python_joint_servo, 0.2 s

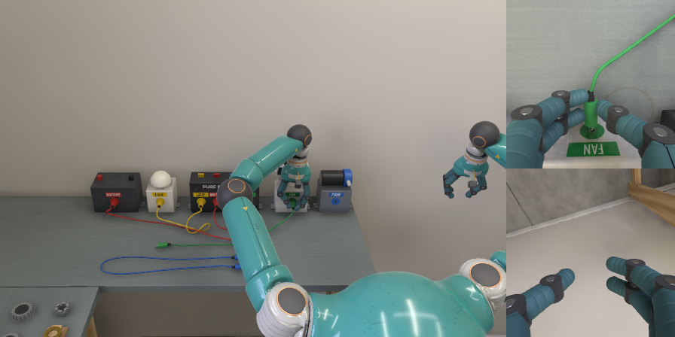R joints 138 106 -64 112 -78 109 151, 470 -388 138, 28 -11 -95, 38 92 0, 32, tips 0 -25 145, 12 24 147, -12 24 146. L joints 143 48 -83 69 -72 101 130, 606 82 55, -2 2 -100, 23 97 2, 7, tips 0 13 145, 12 -10 146, -12 -12 146. Torso joints 233. Base. Camera -593 439 905, 85 -16 -50, -18 -98 1
right.servo_j([2.412, 1.842, -1.113, 1.949, -1.359, 1.894, 2.641])
right.gripper.move(0.032)
right.move_thumb(0.000, -0.025, 0.145)
right.move_index(0.012, 0.024, 0.147)
right.move_middle(-0.012, 0.024, 0.146)
left.servo_j([2.495, 0.835, -1.449, 1.206, -1.258, 1.755, 2.275])
left.gripper.move(0.007)
left.move_thumb(0.000, 0.013, 0.145)
left.move_index(0.012, -0.010, 0.146)
left.move_middle(-0.012, -0.012, 0.146)
torso.move(0.233)
base.move(0.000, 0.000, 0.000)

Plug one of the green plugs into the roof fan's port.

right.servo_j([2.411, 1.841, -1.114, 1.947, -1.360, 1.892, 2.640])
right.move_thumb(0.000, -0.026, 0.146)
right.move_index(0.012, 0.025, 0.147)
left.servo_j([2.493, 0.812, -1.453, 1.154, -1.267, 1.759, 2.245])
left.gripper.move(0.000)
left.move_thumb(0.000, -0.004, 0.137)
left.move_index(0.012, 0.003, 0.141)
left.move_middle(-0.012, 0.002, 0.140)
